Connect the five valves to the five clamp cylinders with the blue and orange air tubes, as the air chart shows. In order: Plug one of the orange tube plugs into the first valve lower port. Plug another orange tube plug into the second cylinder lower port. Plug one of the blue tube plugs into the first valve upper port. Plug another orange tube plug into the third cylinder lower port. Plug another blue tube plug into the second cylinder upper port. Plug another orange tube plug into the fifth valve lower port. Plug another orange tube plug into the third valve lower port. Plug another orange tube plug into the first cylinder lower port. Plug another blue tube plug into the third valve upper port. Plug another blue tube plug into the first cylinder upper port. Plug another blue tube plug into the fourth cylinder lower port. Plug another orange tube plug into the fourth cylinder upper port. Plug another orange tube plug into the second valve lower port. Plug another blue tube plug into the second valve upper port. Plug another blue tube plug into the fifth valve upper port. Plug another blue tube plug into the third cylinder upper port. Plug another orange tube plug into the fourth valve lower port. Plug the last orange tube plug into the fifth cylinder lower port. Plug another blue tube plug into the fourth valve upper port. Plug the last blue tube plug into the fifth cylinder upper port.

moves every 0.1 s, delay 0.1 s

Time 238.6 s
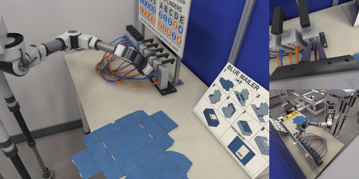C540 R533688502565571527538500407022e418649533

R487483494
R481475492
R477470490499500501500
R473468488499500503500
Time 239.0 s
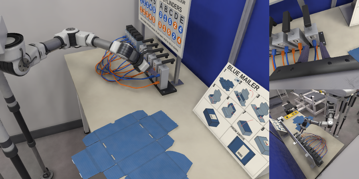C540 R527680500565571527538500407035e415646535

R470467487499500504500
R468466486498500505500
R467466486498500506500
R467467486498500506500
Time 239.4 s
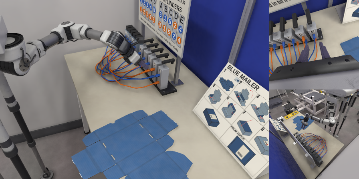C540 R514666494561575525538500407035e412639538

R467467486498500505500
R469469486498500505500
R473472488498500505500
R480479491498500504500
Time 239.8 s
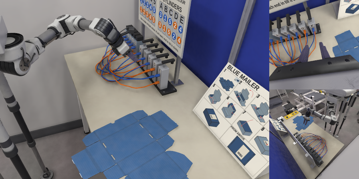C540 R500652488556580523537500407035e409630539

R487486494499499503500
R493494497
R498498499
hold
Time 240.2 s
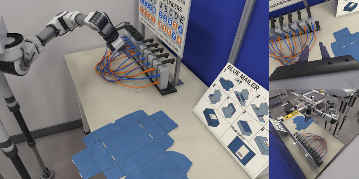C540 R495647486553582523538501408035e408626538

hold
hold
hold
hold
